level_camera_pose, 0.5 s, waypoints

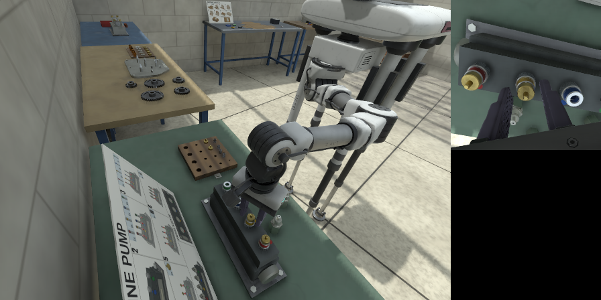R 100 451 298, 0 100 0, -80 1 59, 33. Base. Camera 596, 5 64 77, 100 -8 0
R525613324500600500420501559033 B500500500

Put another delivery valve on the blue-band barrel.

R523604332500600500420501559033
